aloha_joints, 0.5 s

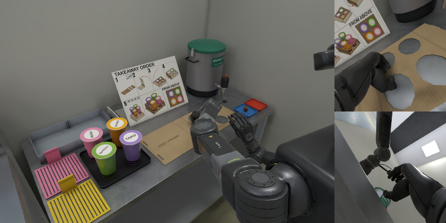R joints 17 20 -29 72 19 61 -28, 553 -165 76, 97 8 23, -25 38 89, 40, tips 15 19 124, 21 74 125, 4 74 125, -12 75 122, -28 77 109. L joints 76 -10 -85 33 43 -51 70, 679 -79 -4, 5 -20 -98, -99 -16 -2, 13, tips 17 -26 106, 18 -65 108, 6 -44 74, -10 -40 66, -21 -39 59. Torso joints 263. Base. Camera -142 514 748, 75 -35 -56, -42 -91 0
[1.320, -0.166, -1.478, 0.581, 0.742, -0.882, 1.227, 0.14, 0.017, -0.026, 0.106, 0.018, -0.065, 0.108, 0.006, -0.044, 0.074, -0.010, -0.040, 0.066, -0.021, -0.039, 0.059, 0.289, 0.340, -0.501, 1.248, 0.334, 1.067, -0.488, 0.41, 0.015, 0.019, 0.124, 0.021, 0.074, 0.125, 0.004, 0.074, 0.125, -0.012, 0.075, 0.122, -0.028, 0.077, 0.109, 0.263, 0.000, 0.000, 0.000]

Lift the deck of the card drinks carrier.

[1.318, -0.170, -1.478, 0.572, 0.741, -0.877, 1.226, 0.00, 0.017, -0.032, 0.104, 0.019, -0.058, 0.106, 0.006, -0.044, 0.071, -0.010, -0.040, 0.063, -0.020, -0.039, 0.056, 0.290, 0.340, -0.501, 1.248, 0.334, 1.067, -0.488, 0.42, 0.015, 0.019, 0.124, 0.021, 0.074, 0.125, 0.004, 0.074, 0.125, -0.012, 0.075, 0.122, -0.028, 0.077, 0.109, 0.263, 0.000, 0.000, 0.000]
